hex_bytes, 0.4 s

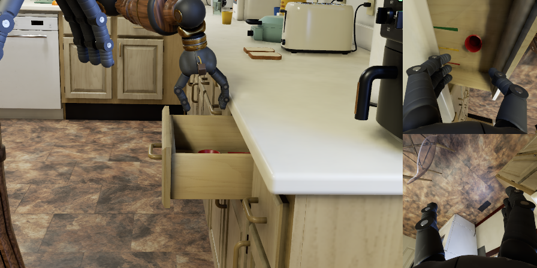R -181 109 673, 0 100 0, 66 0 75, 126, tips 0 -75 145, 23 74 147, 0 74 147, -23 74 147. L 19 327 1398, 18 97 15, -98 19 -4, 72, tips 0 46 145, 23 -44 147, 0 -43 147, -23 -44 147. Camera 500, 1 28 96, 100 -3 0

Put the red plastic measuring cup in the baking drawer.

8008008008008008000008008008008008008008008008008008008007807D345B8008008006D7800800800800800800800800800800800800
